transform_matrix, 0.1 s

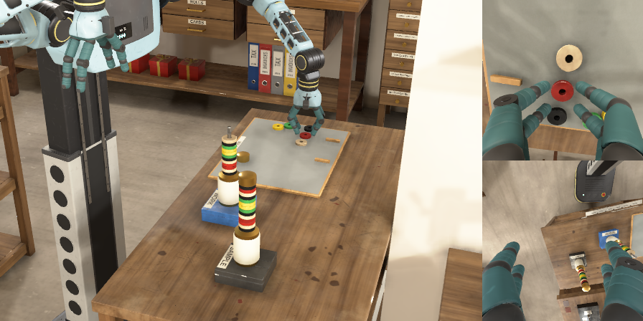R 343 -377 452, 0 0 -100, 0 100 0, 112, tips 19 -66 131, 19 66 131, -19 66 131, -19 -66 131. L 441 411 38, 0 0 -100, -93 -38 0, 33, tips 19 25 131, 19 -24 131, -19 -24 131, -19 24 131. Base. Camera 1265 -1345 953, -45 76 -47, 85 52 1
right matrix: -1.000 0.000 -0.001 0.343 0.000 1.000 0.000 -0.377 0.001 0.000 -1.000 0.452; gripper: 0.112; thumb: 0.019 -0.066 0.131; index: 0.019 0.066 0.131; middle: -0.019 0.066 0.131; ring: -0.019 -0.066 0.131
left matrix: 0.377 -0.926 0.002 0.441 -0.926 -0.377 -0.004 0.411 0.005 0.000 -1.000 0.038; gripper: 0.033; thumb: 0.019 0.025 0.131; index: 0.019 -0.024 0.131; middle: -0.019 -0.024 0.131; ring: -0.019 0.024 0.131
base: 0.000 0.000 0.000

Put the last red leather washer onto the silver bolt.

right matrix: -1.000 0.000 -0.001 0.343 0.000 1.000 -0.001 -0.378 0.001 -0.001 -1.000 0.452
left matrix: 0.377 -0.926 0.002 0.442 -0.926 -0.377 -0.005 0.409 0.005 0.000 -1.000 0.038; thumb: 0.018 0.025 0.131; middle: -0.019 -0.025 0.131
